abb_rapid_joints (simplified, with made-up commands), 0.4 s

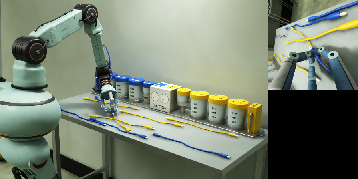R joints -1 57 104 -50 56 -15, 365 -156 34, -37 -64 -67, 33 58 -74, 2, tips 0 -4 142, 11 2 145, -11 1 145. Torso joints 315. Base. Camera -973 -1488 676, 72 64 -27, 66 -75 0
MoveAbsJ [-0.6,57.0,104.3,-50.2,56.3,-14.9], v10, fine, tool0;
g_MoveTo 1.9;
Set_thumb [0.0,-4.0,142.0];
Set_index [11.3,2.3,145.2];
Set_middle [-11.2,1.0,145.2];
Set_torso [315.0];
Set_base [0.0,0.0,0.0];

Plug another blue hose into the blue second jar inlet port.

MoveAbsJ [4.9,56.0,108.5,-66.7,51.6,-13.8], v200, fine, tool0;
g_MoveTo 0.0;
Set_thumb [0.0,-7.7,144.3];
Set_index [4.3,2.3,142.2];
Set_middle [-3.8,2.2,142.7];
Set_base [-0.1,0.0,0.0];
